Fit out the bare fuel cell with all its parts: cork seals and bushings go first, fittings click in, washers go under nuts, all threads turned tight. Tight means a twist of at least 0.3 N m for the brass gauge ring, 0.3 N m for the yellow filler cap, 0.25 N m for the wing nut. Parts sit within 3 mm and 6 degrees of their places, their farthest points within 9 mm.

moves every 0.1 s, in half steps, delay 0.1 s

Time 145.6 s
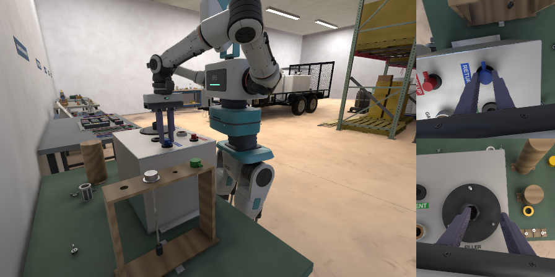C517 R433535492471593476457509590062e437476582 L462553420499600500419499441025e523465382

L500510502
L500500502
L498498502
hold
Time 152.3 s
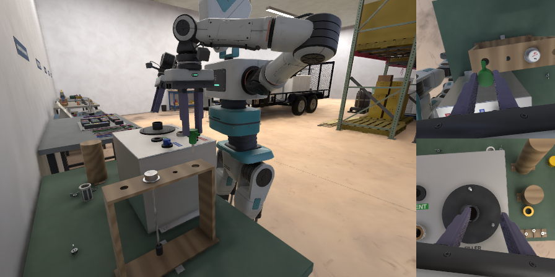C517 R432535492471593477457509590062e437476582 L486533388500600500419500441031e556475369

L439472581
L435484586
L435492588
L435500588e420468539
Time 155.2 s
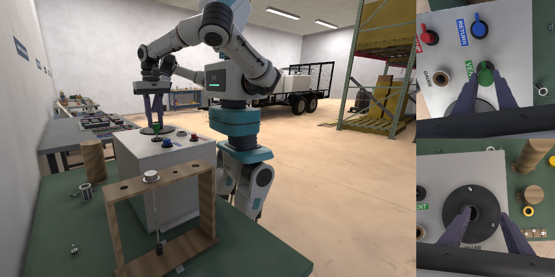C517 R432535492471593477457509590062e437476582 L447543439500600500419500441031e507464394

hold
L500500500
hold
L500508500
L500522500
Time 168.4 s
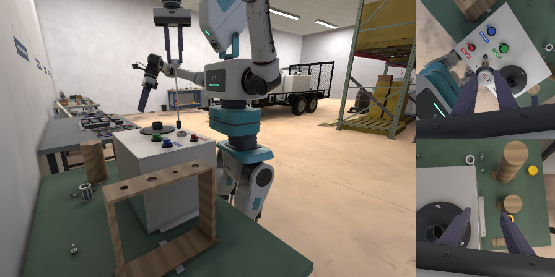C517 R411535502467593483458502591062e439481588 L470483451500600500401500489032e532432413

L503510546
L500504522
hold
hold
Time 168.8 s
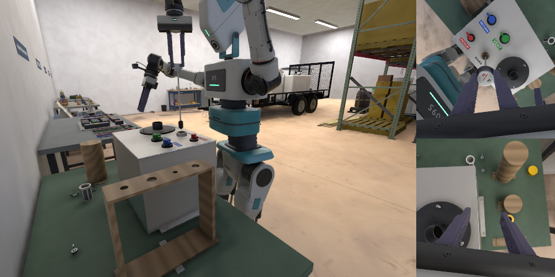C517 R411535502467593483458502591062e439480588 L470485457500600500401500489032e531431415

hold
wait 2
L502506502
L502514504
L502516502
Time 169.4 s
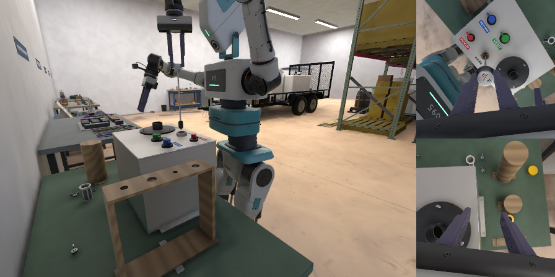C517 R411535502467593483458502591062e439480588 L470486457500600500401500489032e531432415

L500514500
L500512500
L500510500
hold
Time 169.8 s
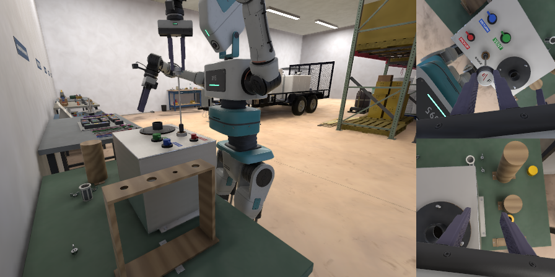C517 R411535502467593483458502591062e439480588 L470489458500600500401500489032e531432414

L500502500
hold
hold
L500516500
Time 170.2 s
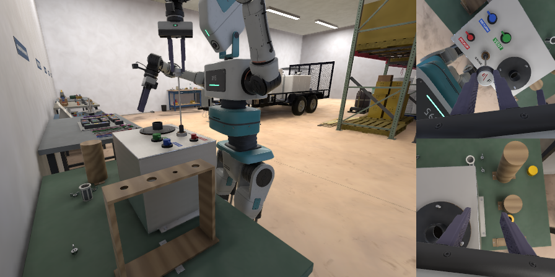C517 R411535502467593483458502591062e439480588 L470490458500600500401500489032e531432414

L500534500
L500550500e499502492
L500558500e497502492
L500560500e493506491
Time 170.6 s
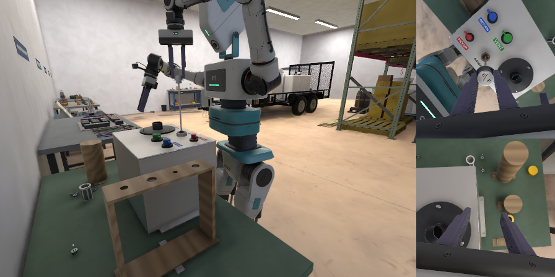C517 R411535502467593483458502591062e439480588 L470500458500600500401500489032e530433412

L500562500e491510491
L500562500e489510493
L500562500e487508493
L500562500
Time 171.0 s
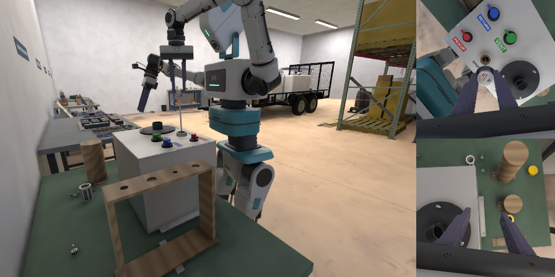C517 R411535502467593483458502591062e439480588 L470513458500600500401500489032e528435410

L500562502
L500562500
L500562500
L502562500e482508504
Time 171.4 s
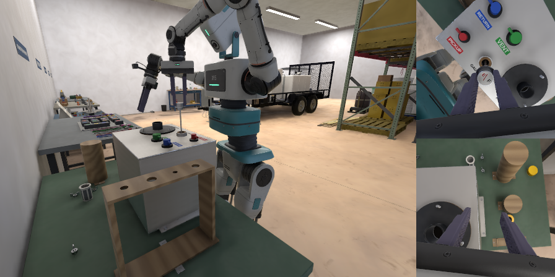C517 R411535502467593483458502591062e439480588 L470527458500600500401500489032e523437409

L500562500
L500560500
L500560500
L500552500
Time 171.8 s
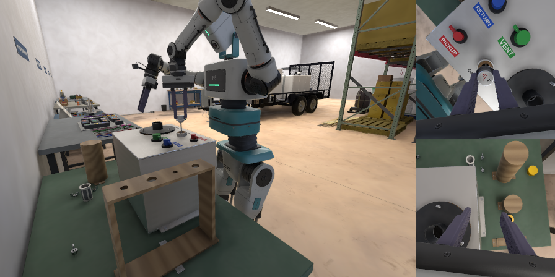C517 R411535502467593483458502591062e439480588 L470541458500600500401500489032e518440410

L500544500
L502534500
L500524500
L500520500e493500509
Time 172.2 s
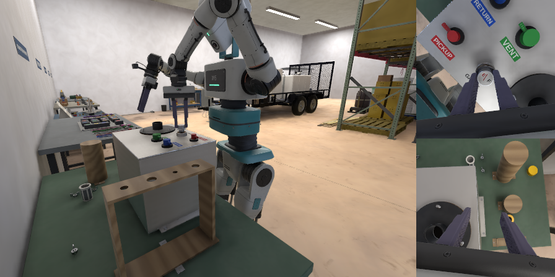C517 R411535502467593483458502591062e439480588 L470549458500600500401500489032e514442411

L500518500
L500510500
hold
L500500500
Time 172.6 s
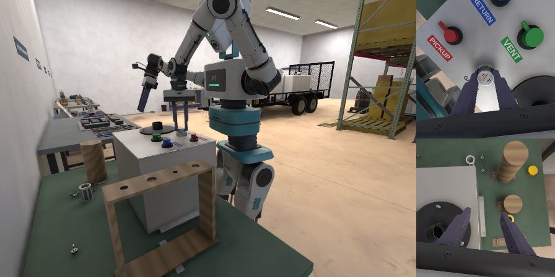C517 R411535502467593483458502591062e439480588 L470552458500600500401500489032e513442412

hold
L500500500500500500515
hold
hold
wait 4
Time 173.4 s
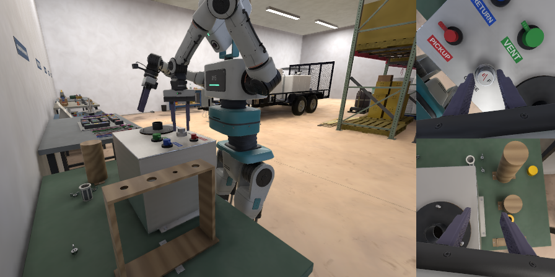C517 R411535502467593483458502591062e439480588 L470552458500600500401500489047e513442412

hold
R499512510502498498470 L500488500
R498526522 L500474500
R496546541504496496500 L500458498
R494562555505496491500 L503448490
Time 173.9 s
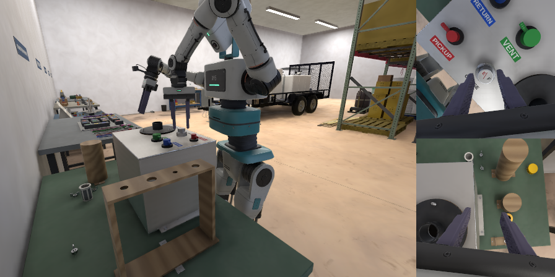C517 R410541507469594484456501590062e440484592 L470546457500600500401500489047e516441411

R495572563507496491500e523530542 L507448471
R495576567507494491500e527530541 L509458457
R497580567507494491500e529534543 L510472459
R497580567507496491500e528530539 L507484471
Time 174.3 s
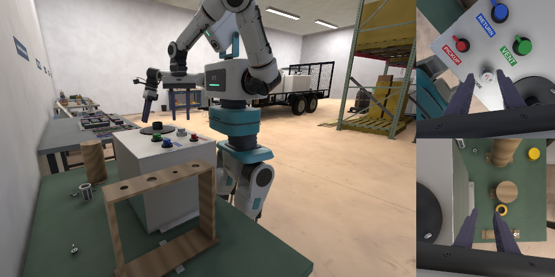C517 R409557521476596487453500588032e446491602 L472537450499600501401500489047e524440404

R499582564507496491500 L502492486
R501582564507494491500
R503582564507494491500
R503580564505494491500 L500500500
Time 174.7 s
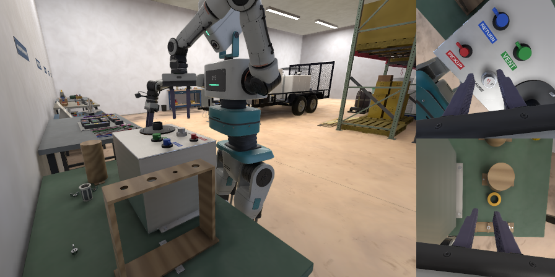C517 R409575535483598492449499586032e451497608 L472536448500600500401500489047e526440403

R503582564505496491500
R503582562505496491500
R503582562505494491500
R503582564505494493500
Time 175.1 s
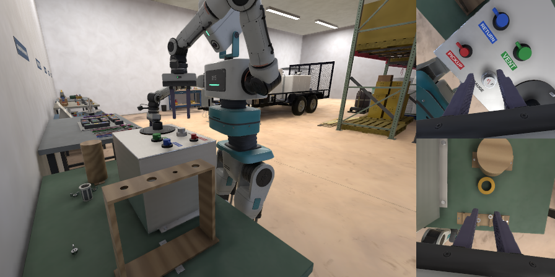C517 R410594549491599495446499584032e455501612 L472536448500600500401500489047e526440403

R503582562505496493500
R505580560505496491500
R504576558505494491500e489508491
R504570554505494493500
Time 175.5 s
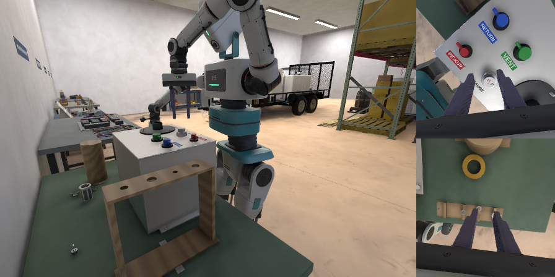C517 R411611562497600498442500582032e454504611 L472536448500600500401500489047e526440403

R500552540504498496500
R501534526502498496500
R502516514
hold
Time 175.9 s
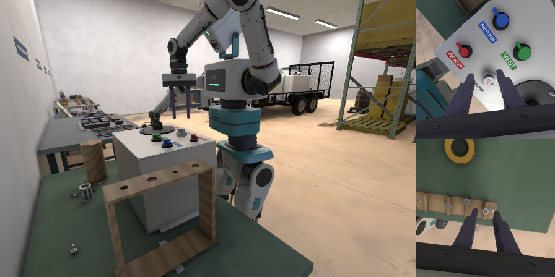C517 R411620569500600500441500581032e453505610 L472536448500600500401500489047e525440403

hold
hold
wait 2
R500510500
R500522500
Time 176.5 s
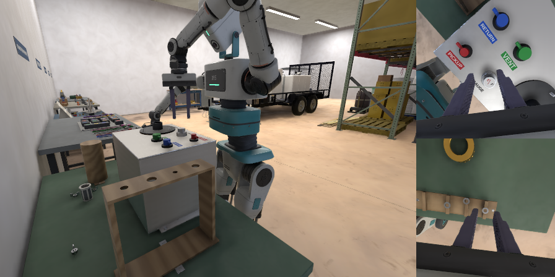C517 R411620569500600500441500581032e453505610 L472536448500600500401500489047e525440403

R500530500
R502530500
R500526500
R500520500
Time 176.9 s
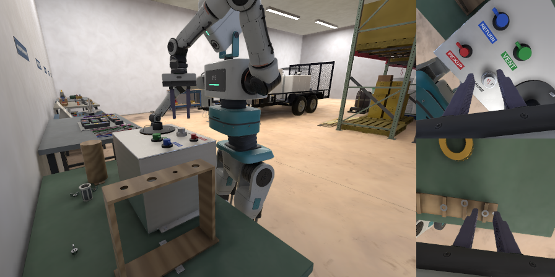C517 R411626569500600500441500581032e450508607 L472536448500600500401500489047e525440403

R500510500
hold
R500500498
R500500500502500500496
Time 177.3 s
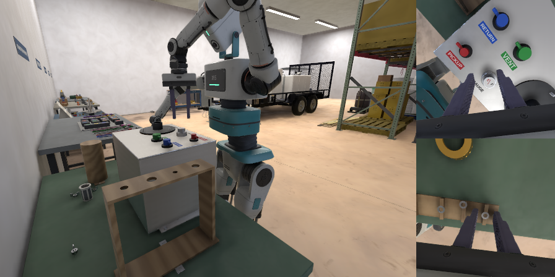C517 R411628569500600500441500581032e450508606 L472536448500600500401500489047e525440403

hold
hold
hold
hold
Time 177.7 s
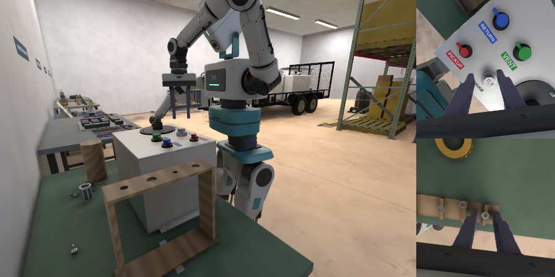C517 R411628569500600501441499581028e450508606 L472536448500600500401500489047e525440403

R500500498500500500496
hold
R500500500500500500496
hold
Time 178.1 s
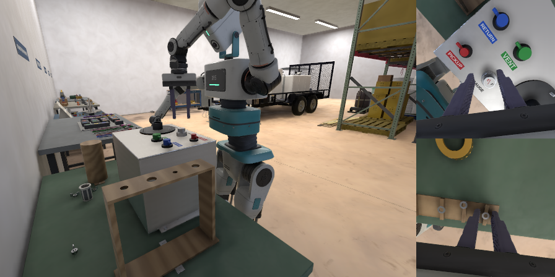C517 R411628569500600501441499581020e450508606 L472536448500600500401500489047e525440403

R500500500500500500496
hold
R500500500500500500496
hold
hold
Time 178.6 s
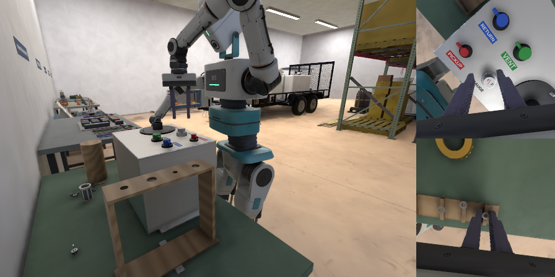C517 R411628569500600501441499581015e450508606 L472536448500600500401500489047e525440403

R500500500500500500506
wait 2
R500484500
R500466500
R500448496500502500500
R503434492500504500500
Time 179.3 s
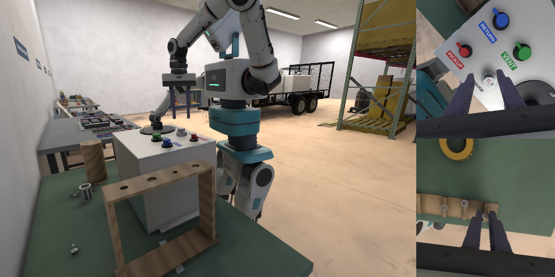C517 R411621569500600501441499581015e452506609 L472536448500600500401500489047e525440403

R508418481500506500500
R513408468500508500500
R515406458500510498500
R517408454500512498500
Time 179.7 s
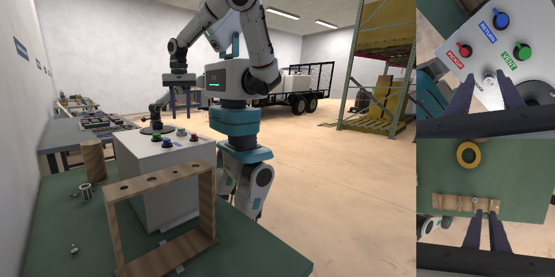C517 R414602562499600500446499584015e458502614 L472536448500600500401500489047e525440403

R517412450500514498500
R520414445500514498500e489482491 Le500500502
R520414443500514498500
R520414441502514500500
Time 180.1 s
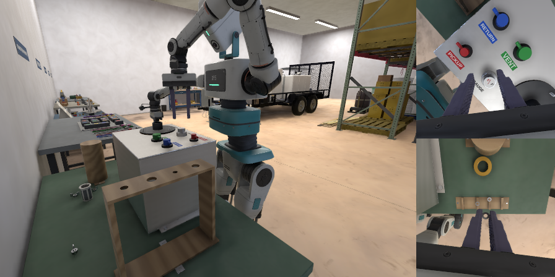C517 R418583551500600500455500589015e457499613 L472536448500600500401500489047e525440403

R521418439502516498500
R521420437500516498500
R523422435500516498500
R525424433500516500500e463464460
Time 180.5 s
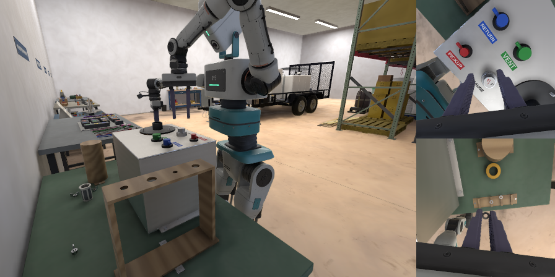C517 R422565537500600501466499594015e450494607 L472536448500600500401500489047e526440403

R526430427500516500500
R527438421500516498500
R529452414500516498500
R530466408498516500500
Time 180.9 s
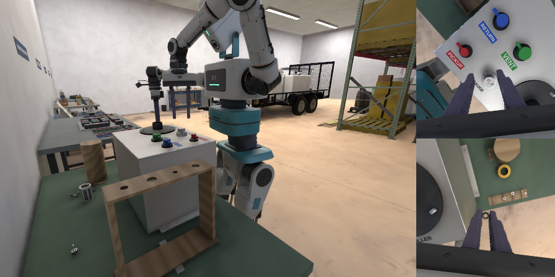C517 R429551520500600502478499598015e440486593 L472536448500600500401500489047e525440403

R530484408498514500500e463468420
R527496415500514500500e469472421
R521502433500510500500
R513504454498506500500
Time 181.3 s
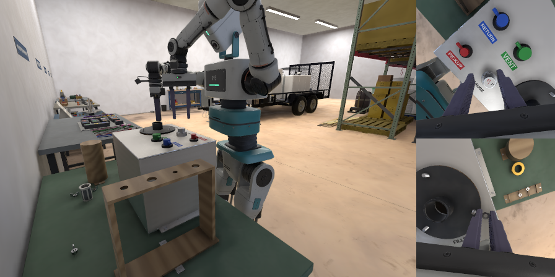C517 R435549503500600502488498599015e434480576 L472536448500600500401500489047e526440403

R506502477
hold
hold
hold
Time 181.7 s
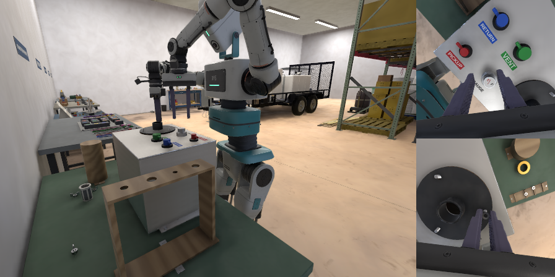C517 R435549500500600501489499599015e433480574 L472536448500600500401500489047e526440403

R500508500500500498500
R500516500
R500518500
R500518500
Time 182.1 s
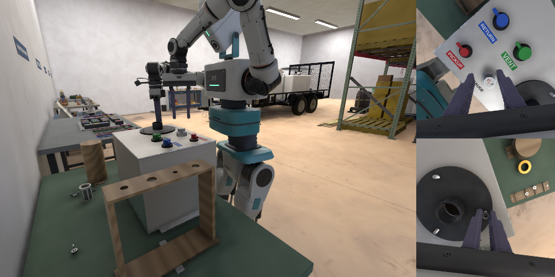C517 R435552500501600501489499599015e432481574 L472536448500600500401500489047e526440403

R500516500
R500514500
R500510500
hold
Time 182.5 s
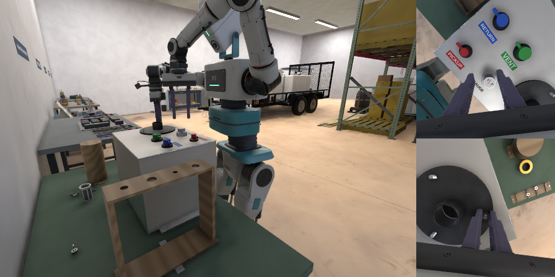C517 R435555500501600501489499599015e432482574 L472536448500600500401500489047e526440403

hold
hold
hold
R500500500500500500514
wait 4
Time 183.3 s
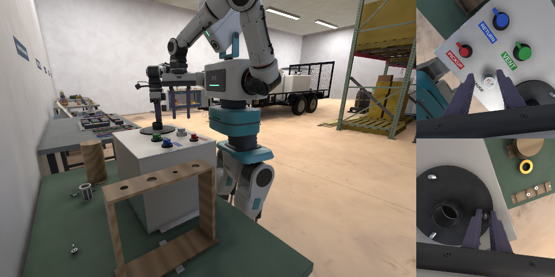C517 R435555500501600501489499599029e432483574 L472536448500600500401500489047e526440403

hold
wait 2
R500482502 L507500487
R497464506500500500503 L513500472
R488450523500496500500 L523500451e531518452
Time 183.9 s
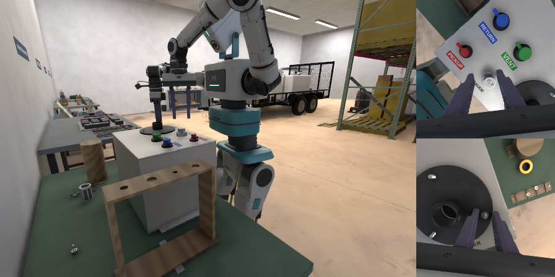C517 R435553500501600501489499599029e433481575 L473536446500600500401500489047e528440401

R477448547500492500500 L531500434e540540425
R465476570500488500500 L536500422e554550420
R461514585500486500500 L537500417e562554427
R463544589500484500500 L537500419e563556435
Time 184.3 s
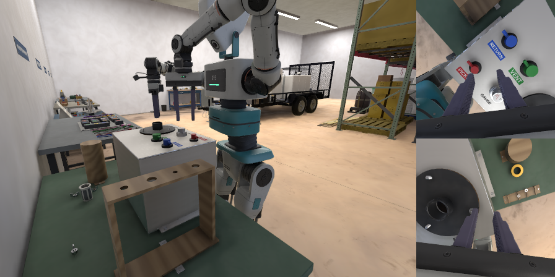C517 R429545511501600500482500598032e438483588 L480536432499600501401499489047e540451385

R467560582500484500500 L534500428e556558445
R472574572502484502500 L524500445e540548461
R477584563502484502500 L516502464e526530479
R480590557500484500500 L508500481e511512493
